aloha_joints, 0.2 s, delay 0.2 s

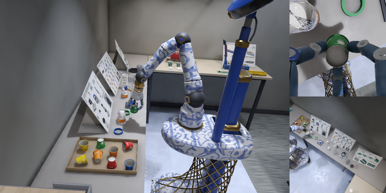R joints 64 25 48 130 126 -32 -11, 413 -176 116, 14 -18 -97, -81 -59 -1, 39, tips 0 -28 146, 23 13 146, -24 13 146. Torso joints 545. Base. Camera 359 1110 877, -1 -89 -46, -100 -3 7
[1.119, 0.438, 0.833, 2.263, 2.207, -0.557, -0.188, 0.27, 0.000, -0.028, 0.146, 0.023, 0.013, 0.146, -0.024, 0.013, 0.146, 0.545, 0.000, 0.000, 0.000]

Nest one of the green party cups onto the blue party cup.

[1.199, 0.554, 0.718, 2.060, 2.188, -0.521, -0.181, 0.17, 0.000, -0.025, 0.145, 0.022, 0.012, 0.146, -0.022, 0.012, 0.146, 0.545, 0.000, 0.000, 0.000]
